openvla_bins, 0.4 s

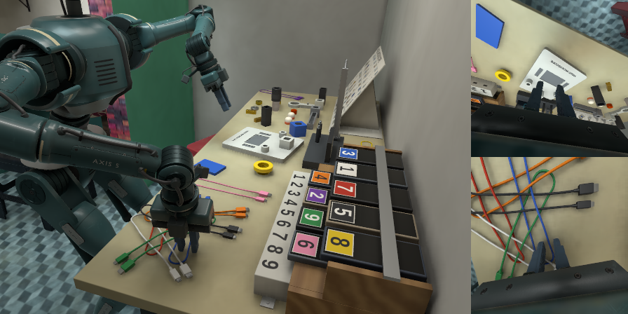R -98 182 716, 2 79 62, 99 8 -13, 18. L -31 -170 1144, 41 85 34, 17 -44 88, 26. Base. Camera 503, 1 -89 -45

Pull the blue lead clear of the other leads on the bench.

128 131 130 128 128 128 41 128 128 128 128 128 128 60 128 128 128
